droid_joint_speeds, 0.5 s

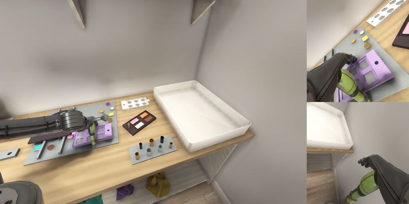R joints 88 82 -60 133 -99 87 -130, 378 -303 243, 0 0 -100, 100 0 0, 96, tips 15 -12 123, 21 106 124, 4 106 125, -13 107 122, -28 104 102. L joints 69 96 -91 125 40 -64 86, 359 468 30, -1 0 -100, -77 -64 1, 96, tips 15 17 121, 21 -110 122, 4 -110 123, -12 -111 119, -27 -105 101. Torso joints 343. Base. Camera 100 34 545, 73 31 -61, 39 -92 0

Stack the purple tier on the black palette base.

[0.00, 0.00, 0.00, 0.00, 0.00, 0.00, 0.00, 0.00, 0.000, 0.000, 0.000, 0.000, 0.000, 0.000, 0.000, 0.000, 0.000, 0.000, 0.000, 0.000, 0.000, 0.000, 0.000, 0.00, 0.00, 0.00, 0.00, -0.01, 0.00, 0.00, 0.09, 0.000, -0.023, 0.007, 0.000, 0.028, 0.006, 0.000, 0.022, 0.004, 0.000, 0.023, 0.006, 0.001, 0.029, 0.017, 0.000, 0.000, 0.000, 0.000]
